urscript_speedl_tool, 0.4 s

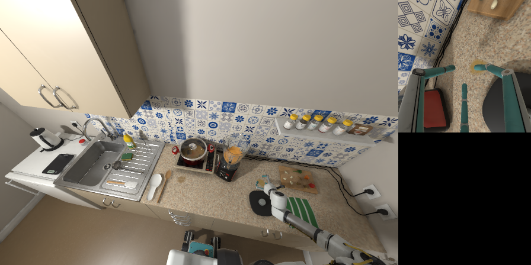R 513 1050 448, 13 71 69, -13 71 -70, 56, tips 0 -34 199, 30 17 199, -30 17 199. Base. Camera 2033, 0 73 68, 100 0 0

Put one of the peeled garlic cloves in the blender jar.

speedl(in_tool([0.005, 0.001, 0.002, 0.00, 0.01, -0.01]), a=5)
rq_move(173)
set_thumb([0.000, 0.000, 0.000])
set_index([0.000, 0.000, 0.000])
set_middle([0.000, 0.000, 0.000])
set_base([0.002, -0.200, -0.019])
